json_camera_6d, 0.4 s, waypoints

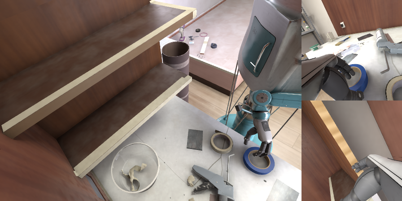R 87 -582 513, -8 92 -39, -98 -1 18, 96, tips 15 -12 123, 21 106 124, 4 106 125. L 441 207 707, -16 80 58, -26 -60 75, 44, tips 15 -17 124, 21 -76 125, 4 -76 125. Camera 777, -16 -65 -75
{"right": {"position": [0.087, -0.582, 0.513], "rotation": [-0.158, -0.402, -0.902, -0.984, -0.007, 0.176], "gripper": 0.096, "thumb": [0.015, -0.012, 0.123], "index": [0.021, 0.106, 0.124], "middle": [0.004, 0.106, 0.125]}, "left": {"position": [0.441, 0.207, 0.707], "rotation": [-0.952, 0.032, -0.305, -0.262, -0.601, 0.755], "gripper": 0.044, "thumb": [0.015, -0.017, 0.124], "index": [0.021, -0.076, 0.125], "middle": [0.004, -0.076, 0.125]}}

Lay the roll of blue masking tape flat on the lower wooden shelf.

{"right": {"position": [0.086, -0.582, 0.513], "rotation": [-0.158, -0.402, -0.902, -0.984, -0.007, 0.176], "gripper": 0.096, "thumb": [0.015, -0.012, 0.123], "index": [0.021, 0.106, 0.124], "middle": [0.004, 0.106, 0.125]}, "left": {"position": [0.445, 0.222, 0.723], "rotation": [-0.952, 0.032, -0.305, -0.262, -0.601, 0.755], "gripper": 0.044, "thumb": [0.015, -0.017, 0.124], "index": [0.021, -0.076, 0.125], "middle": [0.004, -0.077, 0.125]}}
